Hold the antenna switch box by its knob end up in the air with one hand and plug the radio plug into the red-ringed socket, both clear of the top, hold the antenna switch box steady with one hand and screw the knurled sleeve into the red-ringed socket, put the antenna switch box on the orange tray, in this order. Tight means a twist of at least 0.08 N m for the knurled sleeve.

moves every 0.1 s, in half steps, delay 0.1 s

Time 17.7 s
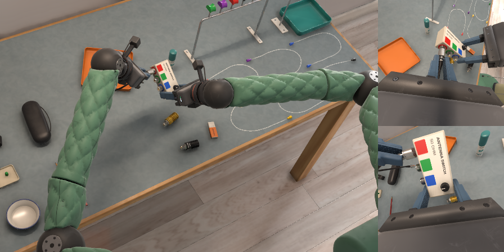C555 R543862526443567548574517565055e698831520 L523847528553571547566501424012e478841382

R498494491502496500500
R499494494500500502500 L508498500
R501494496500502502500 L504496499500500500500
R500496498500504502500 L501496496
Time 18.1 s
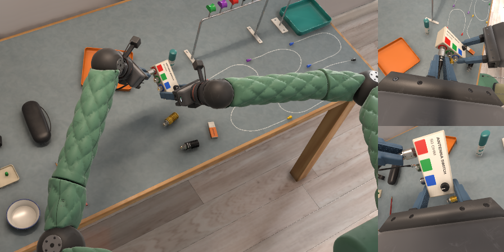C555 R543862526443567548575517564055e699831520 L524847528553571547565501424012e478841382

R500496500
hold
hold
hold
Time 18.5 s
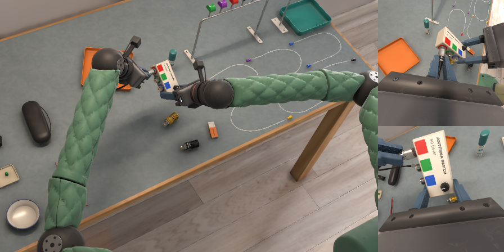C555 R543862525443567548575518564055e699831520 L524847529553571546565501424012e478841382

hold
L501496496500502500500
R500496498500500500500 L502498498498502500514
hold
L500496498
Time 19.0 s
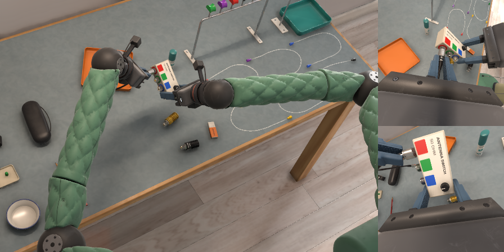C555 R543862526443567548575518564055e699831520 L524847529553571546565501424021e478841382

hold
R499494496500500502500 L500496498502502500500
R497496495494500509500 L504498499511510504500
R493500493489500516500 L508498502521516508500
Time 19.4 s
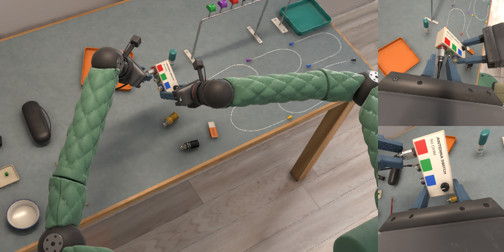C555 R543862525443567548575518564055e698831520 L524847529553571545564501423026e478841383

R492500490486500520500 L508498502525520509500
R492498490486500520500 L507498503525520509500
R492500490486500518500e507526495 L507498503525520507500
R492498490486500518500e507524495 L508496502525522507500
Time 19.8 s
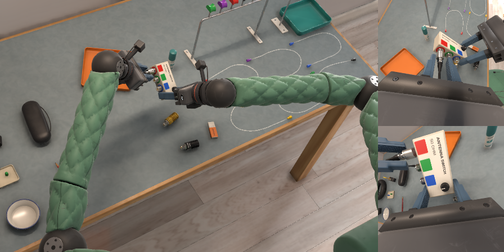C555 R541863524435564541572533561055e701837519 L525847530555567549553518417026e479845382

R492498488486500520500e503524494 L508498502525522509500
R490498488486500520500e501528494 L507498503525520509500
R490496490486500520500e501532494 L507498503525520509500e514520511
R492496490488500518500 L508498502519516506500e514518513
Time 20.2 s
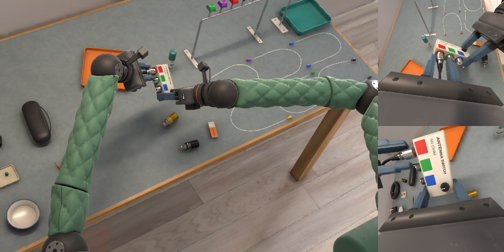C555 R539863522427560534567549556055e704841518 L527847531559561552538536415026e480850382

R495496493494500511500 L504498499498496489500e510510512
L502498498471474472500
L498496498449452458500
R501494496502500502500 L501496496437440447500
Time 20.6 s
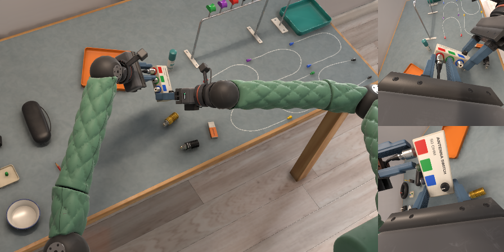C555 R538863522423556530563557553055e705844517 L528847532562558553542532415026e480851382

L501496496432436442500
L500496498435440445500e500486508
L500496498459464468500
L499496496484486489500
